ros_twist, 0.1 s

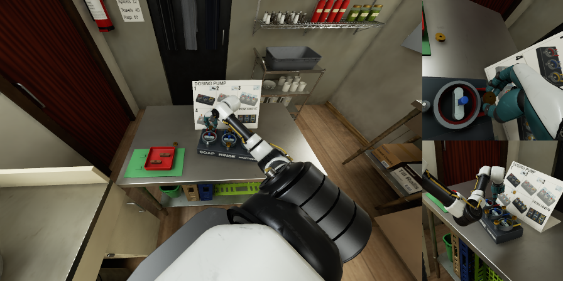R 500 -431 104, 0 0 -100, 99 14 0, 20, tips 15 29 124, 24 63 125, 6 63 125, -10 41 65, -21 39 59. Base. Head -40 50. Camera 51 -55 682, 49 -41 -77, -64 -77 0

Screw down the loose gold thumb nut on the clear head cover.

twist: {linear: {x: 0.000, y: 0.000, z: 0.000}, angular: {x: 0.00, y: 0.01, z: -0.53}}
gripper: {position: 0.004}
thumb: {thumb_x: 0.006, thumb_y: 0.027, thumb_z: -0.016}
index: {index_x: -0.002, index_y: -0.015, index_z: -0.004}
middle: {middle_x: -0.001, middle_y: -0.020, middle_z: -0.007}
ring: {ring_x: 0.000, ring_y: 0.000, ring_z: -0.013}
little: {little_x: 0.000, little_y: 0.000, little_z: 0.000}
cmd_vel: {linear: {x: 0.000, y: 0.000}, angular: {z: 0.00}}
head: {pan: 0.00, tilt: 0.00}
